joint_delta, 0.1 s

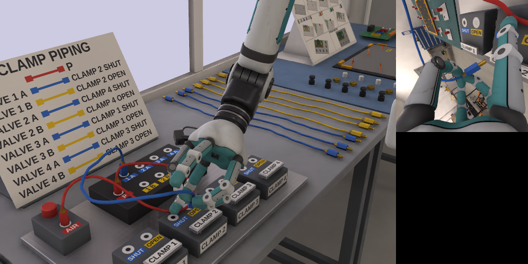R joints -27 42 123 98 53 85, 386 394 132, -14 82 -56, -88 -36 -31, 1, tips 0 -11 133, 100 -33 140, 6 6 133, -5 5 134, -89 -29 145. Torso joints 802. Base. Camera -2 843 558, 57 -69 -45, -77 -64 -1

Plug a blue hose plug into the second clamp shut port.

R520524446458500538499t500508494i500500501m495495494r507493494l501500500 B500500500
